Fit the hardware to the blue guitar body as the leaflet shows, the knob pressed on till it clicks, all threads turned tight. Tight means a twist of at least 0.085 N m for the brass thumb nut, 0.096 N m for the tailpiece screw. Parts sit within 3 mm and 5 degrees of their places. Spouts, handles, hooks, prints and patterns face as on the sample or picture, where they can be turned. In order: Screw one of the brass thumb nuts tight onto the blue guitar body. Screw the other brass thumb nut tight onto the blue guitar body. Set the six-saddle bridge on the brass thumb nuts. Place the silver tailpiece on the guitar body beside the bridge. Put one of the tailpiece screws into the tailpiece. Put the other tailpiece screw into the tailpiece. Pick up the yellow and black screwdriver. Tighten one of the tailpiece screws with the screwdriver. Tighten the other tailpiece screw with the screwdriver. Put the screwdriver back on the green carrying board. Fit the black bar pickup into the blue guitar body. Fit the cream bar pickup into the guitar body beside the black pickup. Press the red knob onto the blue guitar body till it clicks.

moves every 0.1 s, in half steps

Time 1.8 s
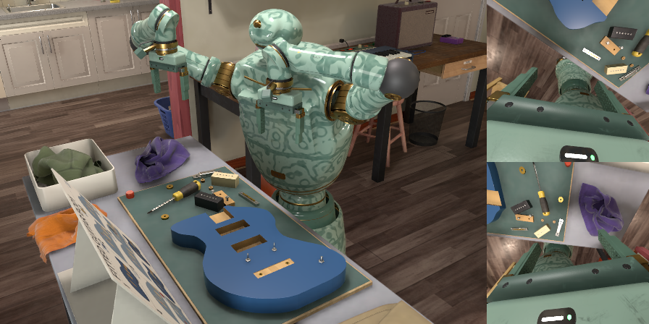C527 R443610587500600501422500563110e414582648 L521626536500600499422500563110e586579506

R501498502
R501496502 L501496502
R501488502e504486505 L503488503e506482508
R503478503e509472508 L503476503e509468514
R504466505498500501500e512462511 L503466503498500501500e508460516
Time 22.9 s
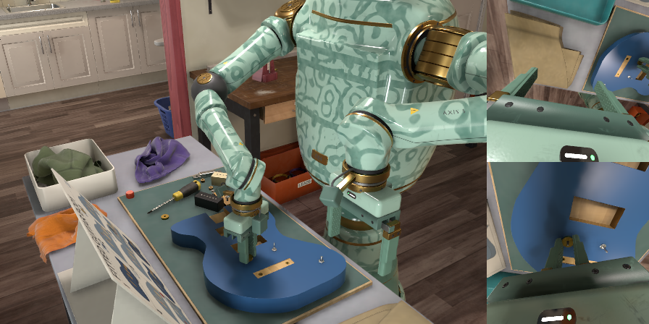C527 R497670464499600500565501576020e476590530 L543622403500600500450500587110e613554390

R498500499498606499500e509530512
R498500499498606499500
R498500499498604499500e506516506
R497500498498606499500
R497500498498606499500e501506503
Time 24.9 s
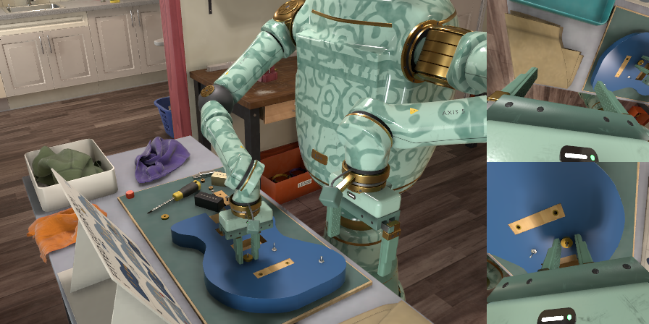C527 R497671464499600500410500456028e480599533 L543622403500600500450500587110e612553390

R502498501500414500500
R500498500500396500500
R500500500500394500500
R502500501499394502500
R501500503500394500500
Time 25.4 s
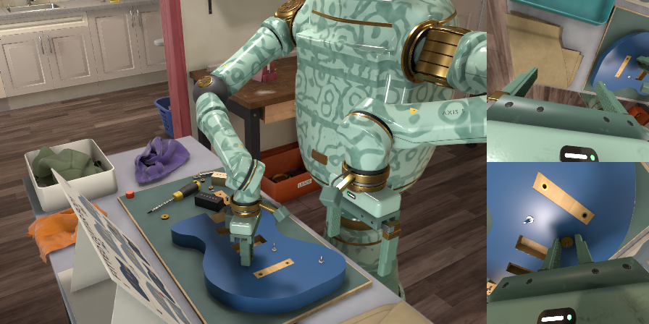C527 R497671464499600500487500401028e477593530 L543622403500600500450500587110e612553390

R501498503502394501500
R502498501500394500500
R502498501500394500500
R502500501500394500500
R502500501500394500500
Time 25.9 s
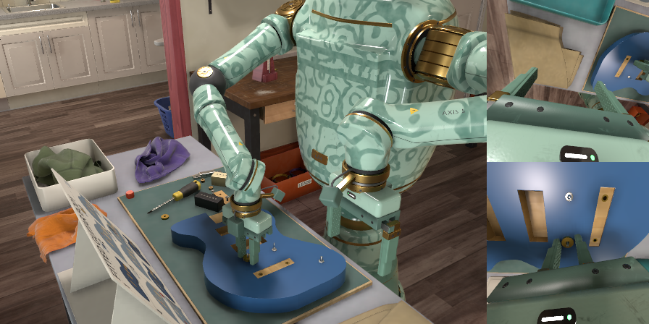C527 R497671464499600500578501437028e476586527 L543622403500600500450500587110e612553390

R499498502500394500500
R499498502500394500500
R500500500500394500500
R502500501500394500500
R502498501500394500500
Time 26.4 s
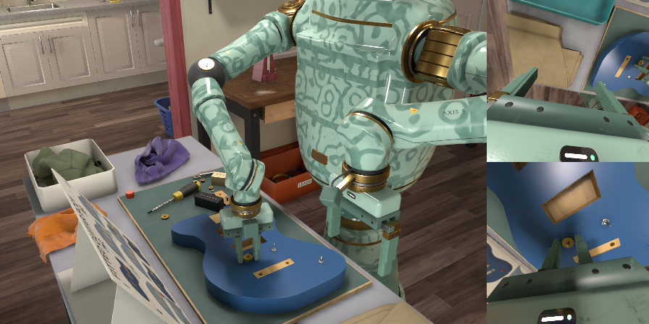C527 R497671464499600500594501533028e476580524 L543622403500600500450500587110e612553390

R502498501500394500500
R500500500500394500500
R500500500500394500500
R499500502500394500500
R501498503500394500500
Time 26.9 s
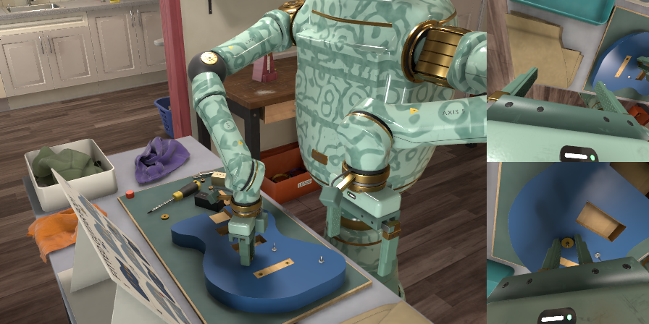C527 R496671464499600500521500598028e477575521 L543622403500600500450500587110e612553390

R500498500500394500500
R502500501500394500500
R500500500500394500500
R500498500500394500500
R502498501500394500500
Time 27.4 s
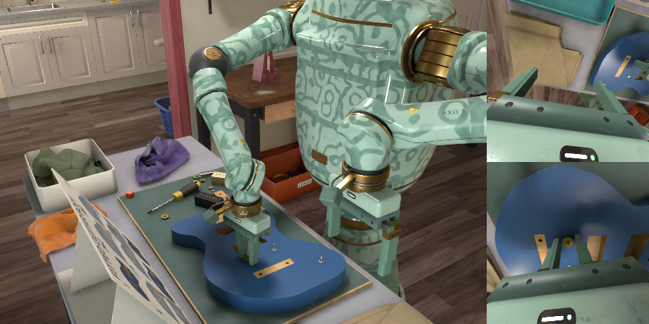C527 R496670464499600500427499569028e478572519 L543622403500600500450500587110e612553390

R501500503500394500500
R500500500500402500500
R500500500500438500500
hold
hold
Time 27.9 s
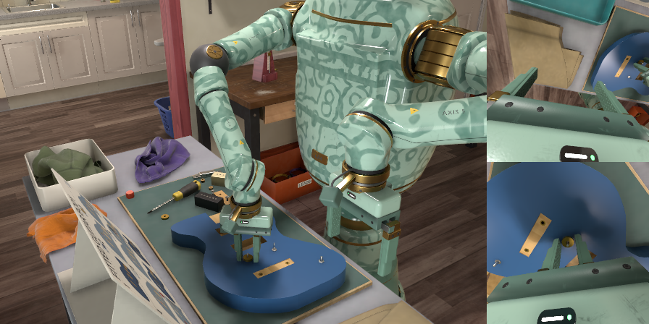C527 R496671464499600500402499518028e478570518 L543622403500600500450500587110e612553390

hold
R502498501500504500489
R502498501500514500500
R500498500500548500500e496510507
R500498500500584500500e490524517
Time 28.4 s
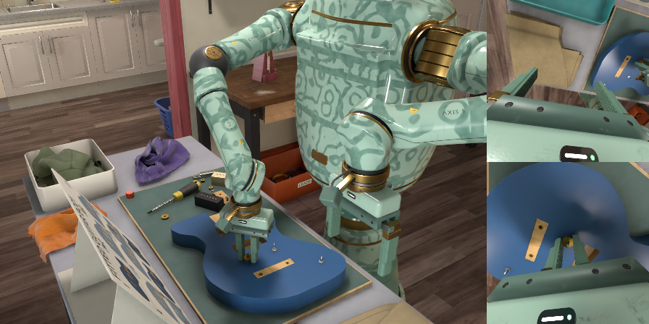C527 R496671464499600500410499543020e478571518 L543622403500600500450500587110e612553390

R500498500500600500500
R500498500500604500500
R500498500500604500500
R500498500500604500500
R499498502500604500500
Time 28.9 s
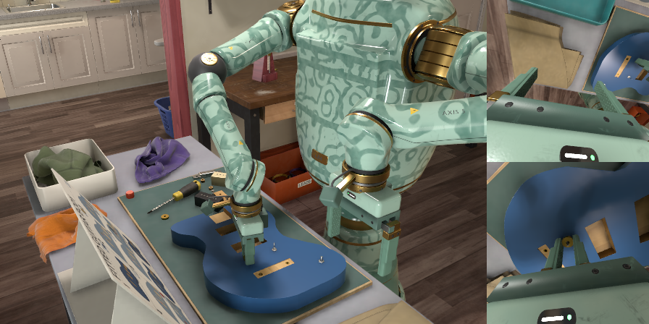C527 R496671464499600500487500599020e477576521 L543622403500600500450500587110e612553390

R499498502500598500500
R499500502500574500500
R499498502500548500500
R499498502500536500500
R499498502500534500500
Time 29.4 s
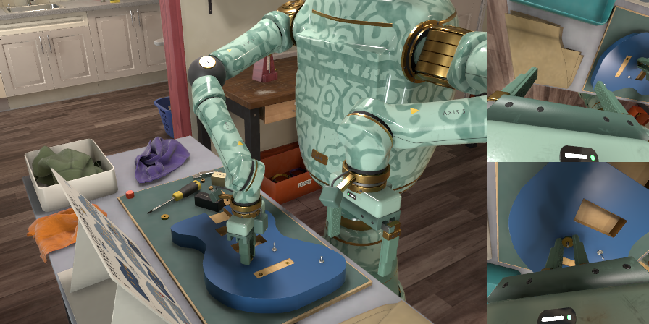C527 R497671464499600500543500590019e476578523 L543622403500600500450500587110e613553390

R499498502500534500500
R499498502500538500500e498512508
R499498502500564500500
R499498502500590500500
R499498502500600500500
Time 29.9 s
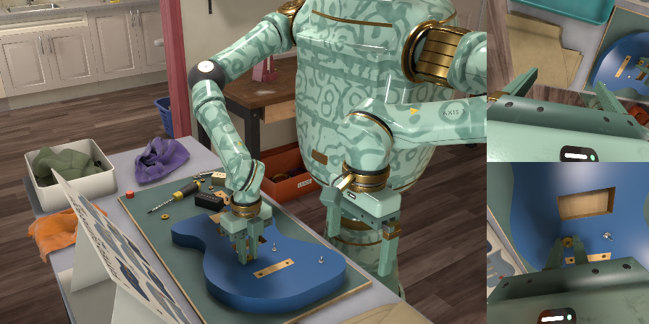C527 R497671464499600500587500549019e476582525 L543622403500600500450500587110e612553390

R499498502500598500500
R499498502500574500500
R499498502500548500500
R499498502500536500500
R499498502500534500500
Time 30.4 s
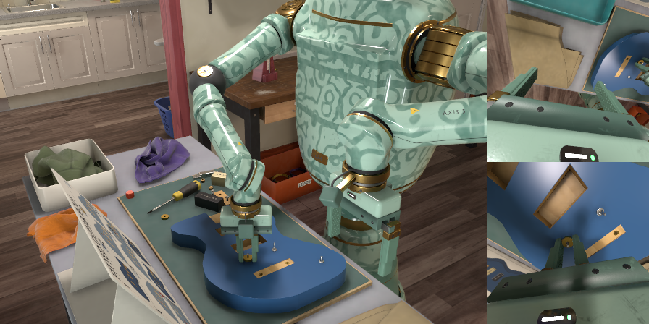C527 R497671464499600500600501493019e476585527 L543622403500600500450500587110e612553390

R500498500500534500500
R500498500500538500500
R500498500500564500500
R500498500500590500500
R500498500500600500500
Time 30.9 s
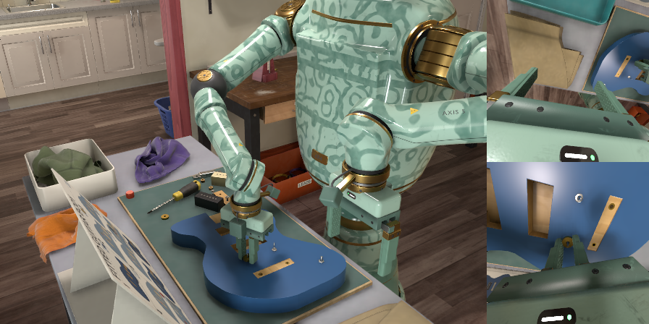C527 R497671464499600500577501437019e476588528 L543622403500600500450500587110e612553390

R500498500500598500500
R498498499500574500500
R498498499500548500500
R498498499497536501500
R498498499497534501500
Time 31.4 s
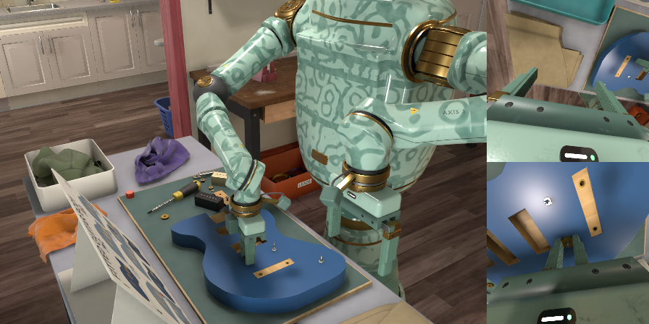C527 R497671464499600500530500405019e477593530 L543622403500600500450500587110e612553390

R498498499500534500500
R498498499500538500500
R498498499500562500500
R498498499498588499500
R498498499497602501500e503514506
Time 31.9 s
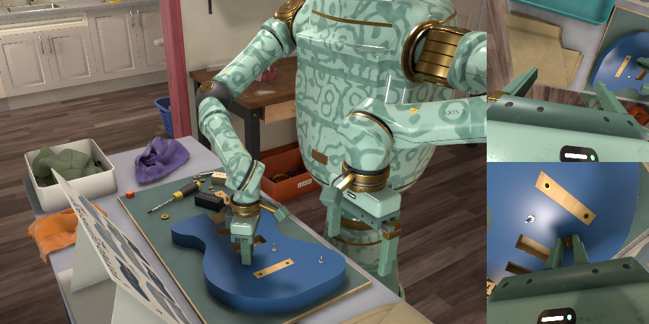C527 R497671464499600500469500405019e478596532 L543622403500600500450500587110e612553390

R498498499500604500500e499500497
R498498499500602500500
R497498498498596499509
R497498498497564501500
R500500500500518500500
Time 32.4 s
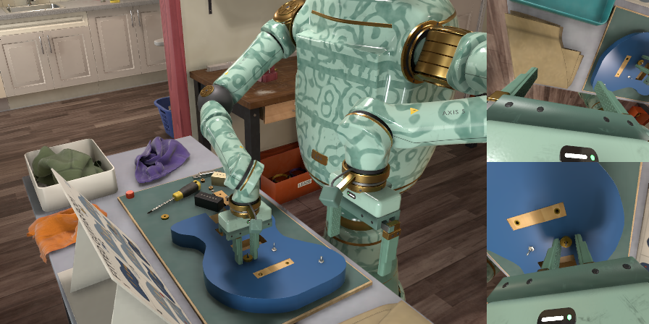C527 R496671464499600500411499453028e479599533 L543622403500600500450500587110e613554390

R504500500500460500500
R503500499500416500500
R502500501502396501500
R502498501502394501500
R502498501500394500500
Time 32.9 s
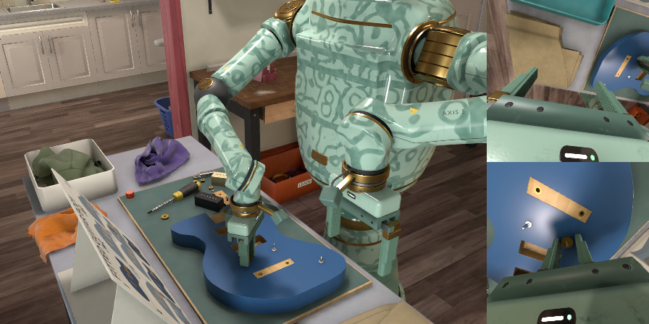C527 R497671464499600500475500403028e478594531 L543622403500600500450500587110e613554390

R501500503500394500500
R501500503500394500500
R502498501500394500500
R502498501500394500500
R502500501500394500500
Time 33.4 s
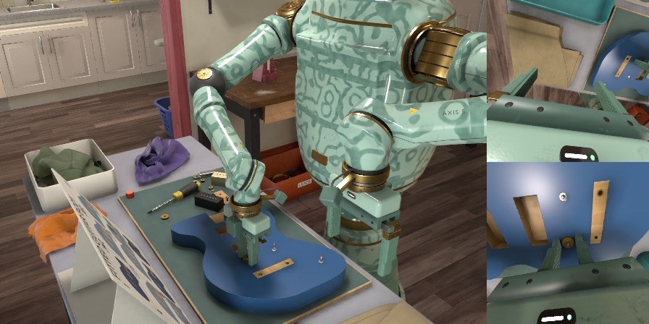C527 R497671464499600500569501428028e476587528 L543622403500600500450500587110e613554390

R500500500500394500500
R500498500500394500500
R502498501500394500500
R501498503500394500500
R499500502500394500500
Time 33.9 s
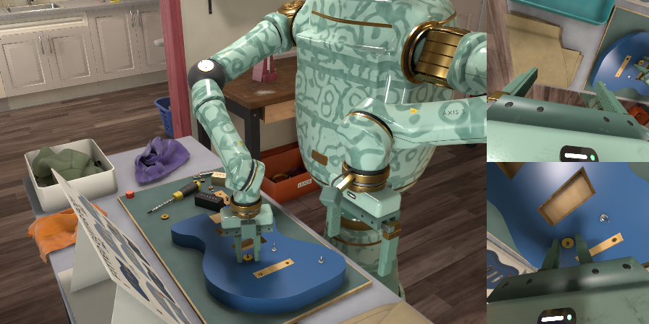C527 R496671464499600500598501522028e476581525 L543622403500600500450500587110e613554390

R500500500500394500500
R502498501500394500500
R502498501500394500500
R500498500500394500500
R500500500500394500500
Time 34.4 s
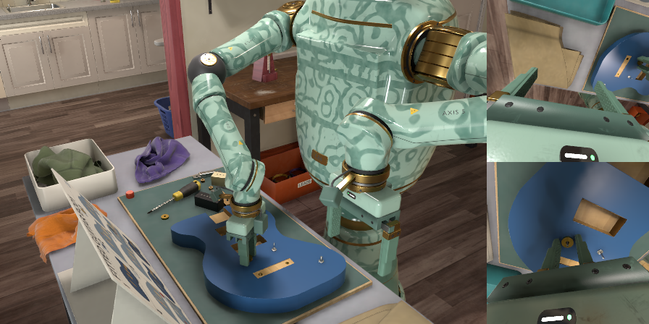C527 R496671464499600500533500595028e476576522 L543622403500600500450500587110e613554390

R499500502500394500500
R500498500500394500500
R502500501500394500500
R502500501500394500500
R502498501500394500500
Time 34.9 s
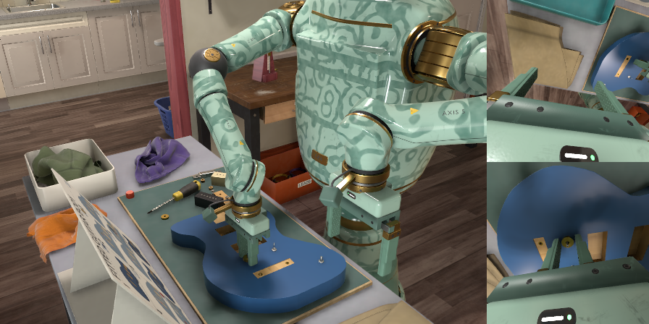C527 R497671464499600500436499577028e477573519 L543622403500600500450500587110e613554390

R500498500500394500500
R499500502500394500500
R500500500500402500500
R502500501500438500500
hold
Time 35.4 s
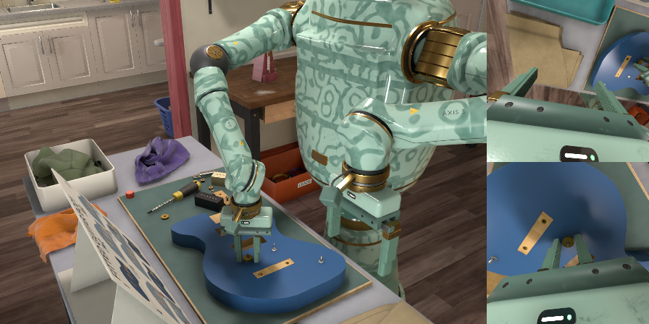C527 R497671464499600500400499510028e478570518 L543622403500600500450500587110e613554390

hold
hold
R500498500500504500488
R500498500500514500500
R500498500500550500500
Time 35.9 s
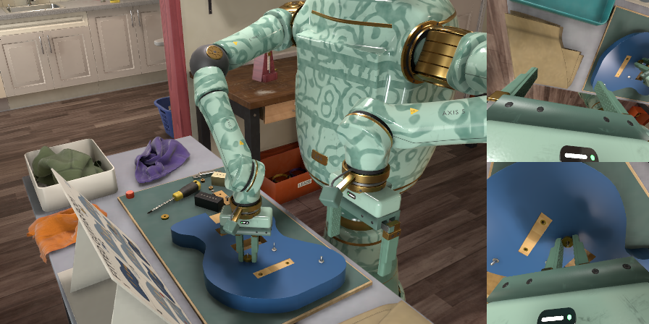C527 R496671464499600500402499520019e478570518 L543622403500600500450500587110e613554390

R502500501500586500500e491522516
R500500500500602500500
R500500500500604500500
R500500500500604500500
R500500500500606500500e494518515
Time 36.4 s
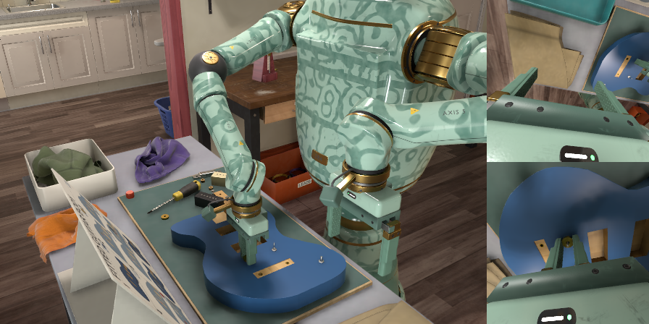C527 R497671464499600500461499592019e477575520 L543622403500600500450500587110e613554390

R499500502500606500500
R499498502498606499500
R499498502500604500500
R499498502500600500500
R499498502500576500500
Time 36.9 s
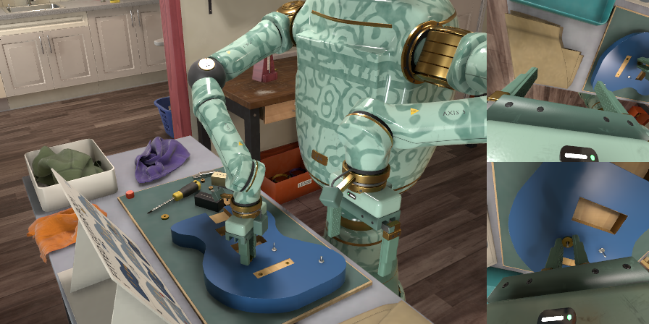C527 R497671464499600500553500585019e476580523 L543622403500600500450500587110e613554390

R499498502500548500500
R499498502500536500500
R499498502500534500500
R499498502500534500500
R499498502500540500500
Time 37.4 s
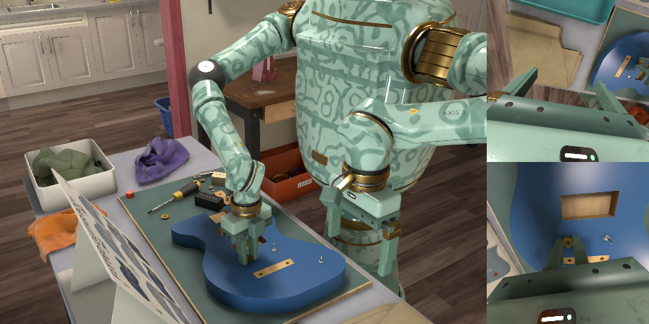C527 R497671464499600500580501560019e476582525 L543622403500600500450500587110e613554390

R499498502500564500500
R499498502500590500500
R499498502500602500500
R499498502500606500500
R499498502500606500500
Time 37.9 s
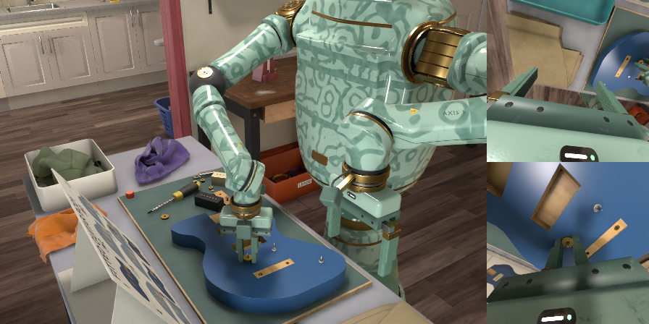C527 R497671464499600500597501475019e476586527 L543622403500600500450500587110e613554390

R499498502500604500500
R499498502500604500500
R500498500500606500500
R500498500500606500500
R500498500498604499500
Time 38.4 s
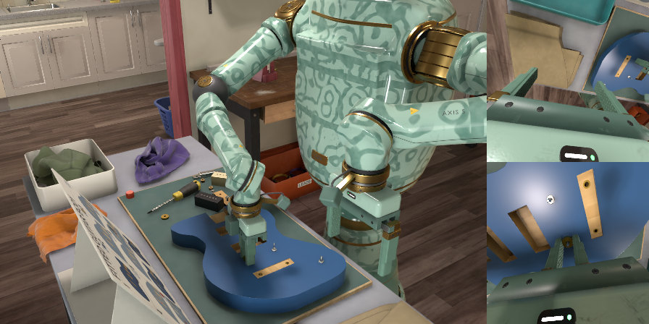C527 R497671464499600500530501405019e477592530 L543622403500600500450500587110e613554390

R500498500498604499500
R500498500500600500500
R498498499500576500500
R498498499498548499500e502502501
R498498499498536499500
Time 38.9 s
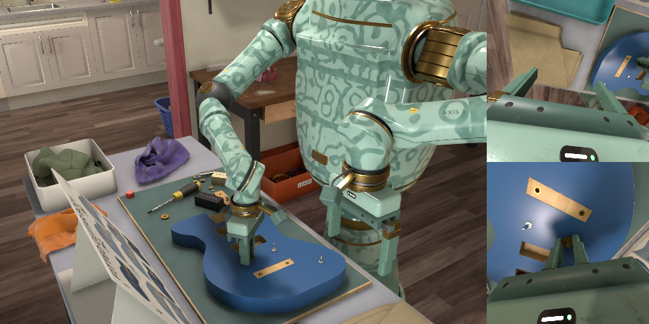C527 R497671464499600500460500408019e479597532 L543622403500600500450500587110e613553390

R498498499500534500500e499496497
R499498497500534500500e496492495
R499498497499538502500
R499498497499564502500
R499498497498584499509
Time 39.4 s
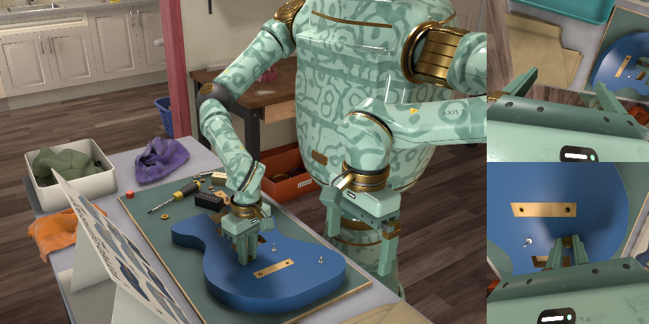C527 R497671464499600501421500438021e479598532 L543622403500600500450500587110e613554390

R499498497498560499500
R500500500500518500500
R502500501500462500500
R502500501500414500500
R502500501500396500500
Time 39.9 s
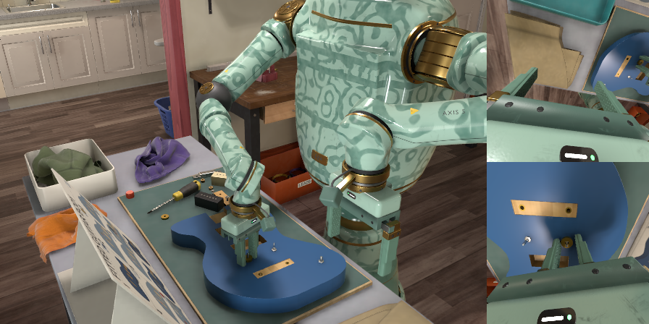C527 R496671464499600500439500421028e479597532 L543622403500600500450500587110e613554390

R502500501500394500500
R502498501500394500500
R502498501500394500500
R502500501500394500500
R502500501500394500500
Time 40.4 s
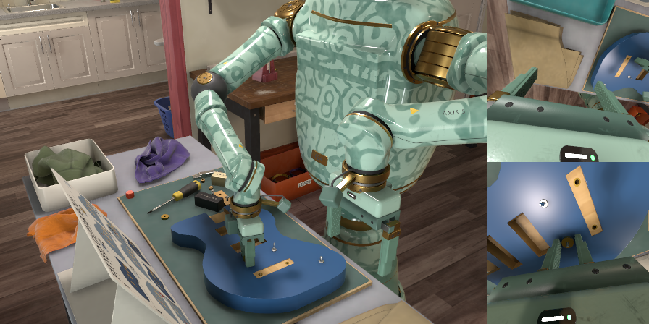C527 R497671464499600500535500406028e476590529 L543622403500600500450500587110e613554390

R502498501500394500500
R502498501500394500500
R499498502500394500500
R499498502500394500500
R502500501500394500500
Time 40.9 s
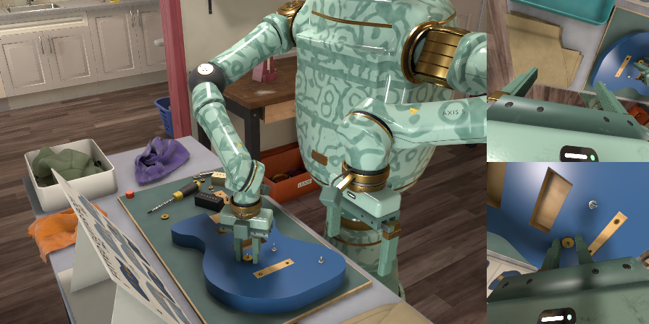C527 R496671464499600500598501481028e476584526 L543622403500600500450500587110e613554390

R502500501500394500500
R499500502500394500500
R500498500500394500500
R502498501500394500500
R502500501500394500500
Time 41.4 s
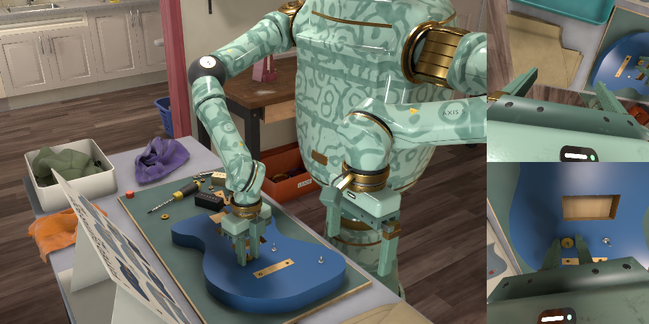C527 R497671464499600500567500574028e476578522 L543622403500600500450500587110e613554390

R500500500500394500500
R500498500500394500500
R501498503500394500500
R500498500500394500500
R500500500500394500500
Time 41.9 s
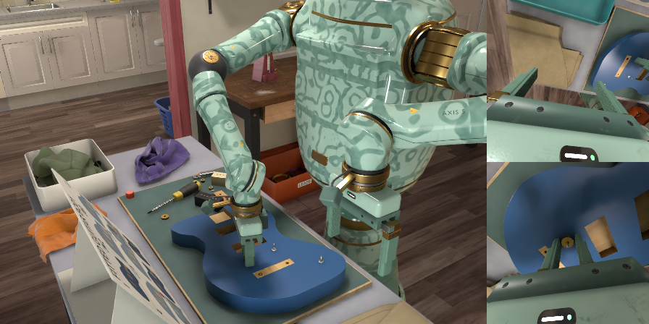C527 R496671464499600500472500596028e477574520 L543622403500600500450500587110e613554390

R500500500500394500500
R502500501500394500500
R501500503500394500500
R499498502500394500500
R500498500500400500500
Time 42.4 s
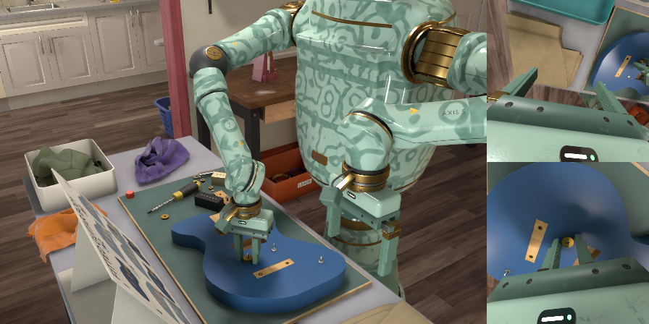C527 R496671464499600500404499527028e478571518 L543622403500600500450500587110e613554390

R502500501500438500500
hold
R500498500500498500500
R500498500
R500500500500500500488
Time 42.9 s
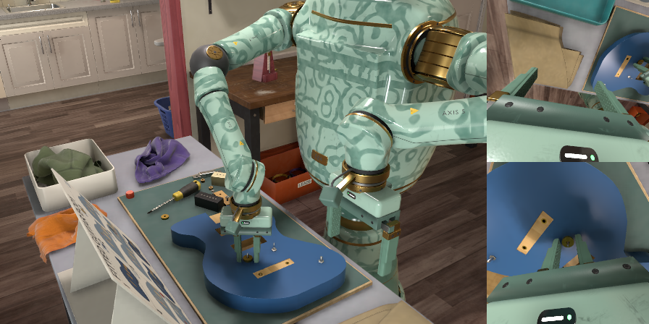C527 R496671464499600500400499509027e478570518 L543622403500600500450500587110e613554390

R502500501500504500500
R502500501500514500500
R502500501500550500500
R502500501500586500500e493520512
R502500501500602500500e491528520
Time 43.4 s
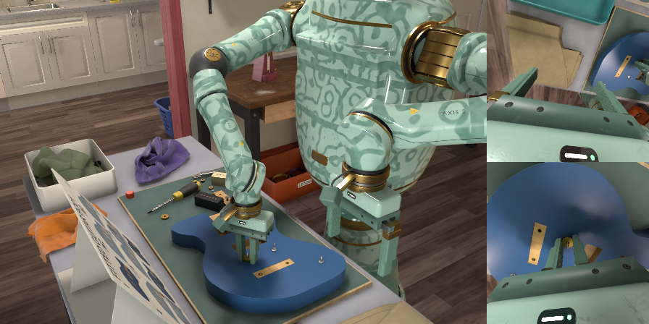C527 R496671464498600500415499553019e478572519 L543622403500600500450500587110e613554390

R500500500500604500500
R500500500500604500500
R500500500498606499500
R500500500498606499500
R500500500500468500500
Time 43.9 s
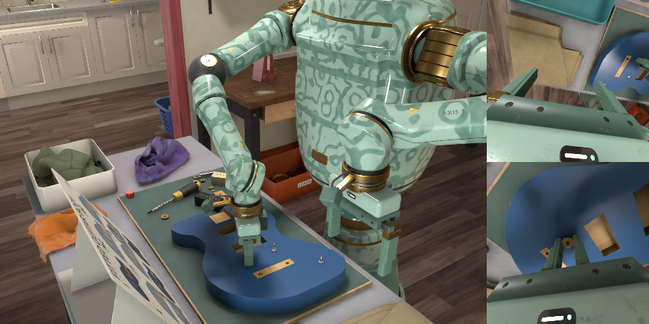C527 R496671464499600500485500599020e477577522 L543622403500600500450500587110e612553390

hold
hold
hold
hold
R502500501500522500500
R502500501500546500500
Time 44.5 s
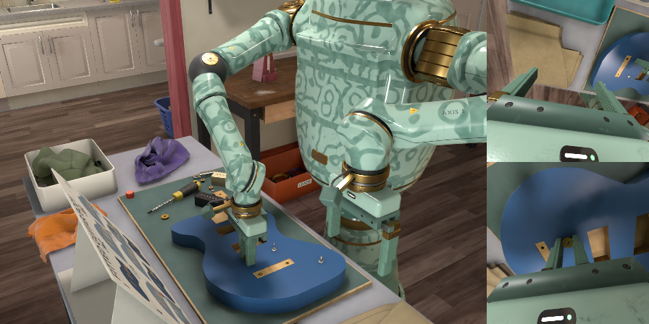C527 R496671464498600500463499593019e477576521 L543622403500600500450500587110e612553390

R500498500500556500500
R500498500500552500500
R500500500500532500500
R502500501500512500500
hold
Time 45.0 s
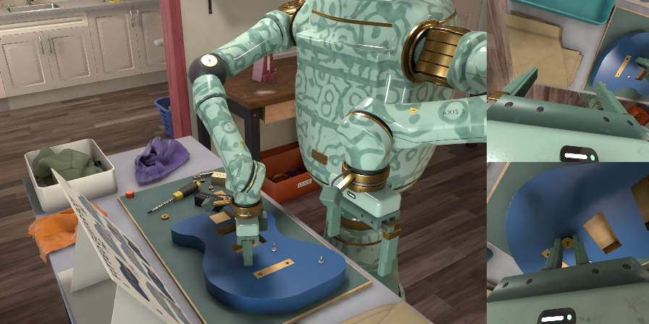C527 R496671464498600500497500600020e477577521 L543622403500600500450500587110e612553390

hold
R502500501500500500511
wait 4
R500498500
hold
hold
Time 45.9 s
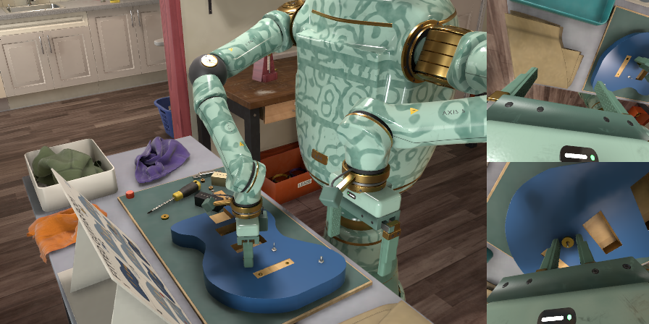C527 R496671464498600501497499600031e477577521 L543622403500600500450500587110e612553390

hold
R500484500
R497468505
R480458523
R464456544500496500500
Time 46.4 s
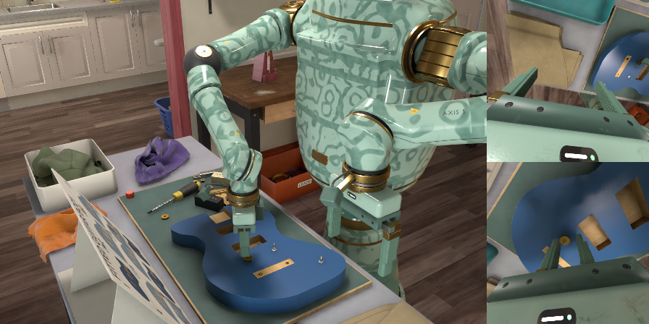C527 R493664467498600500496500600031e474572524 L543622403500600500450500587110e612553390

R447470562500492500500
R434488575500492500500
R429498579501492498500
R428500581501492498500
R429498579500492500500
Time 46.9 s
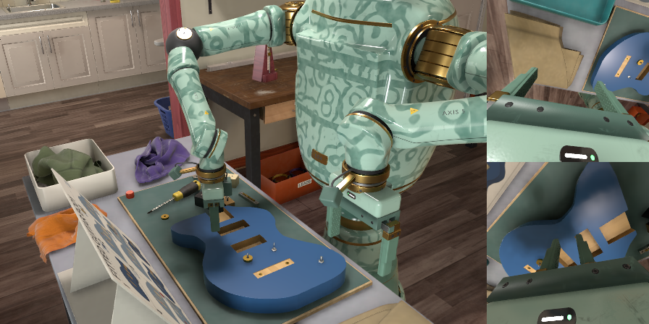C527 R475662488499600500488500599031e461565543 L543622403500600500450500587110e613553390

R431500580500492500500
R429500579500492500500
R429500579502492501500
R429500579502492501500e490502582
R429498579500492500500e495510589
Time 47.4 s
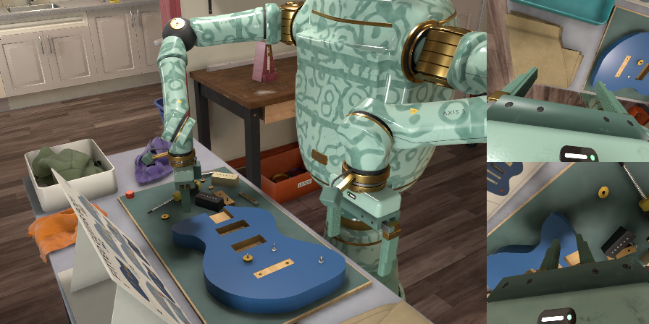C527 R455662510499600500480500598031e456562566 L543622403500600500450500587110e613553390

R429500579500492500500
R431504576500492500500e504504566
R440512565502494501500e506516554
R454520552502494501500
R474522529
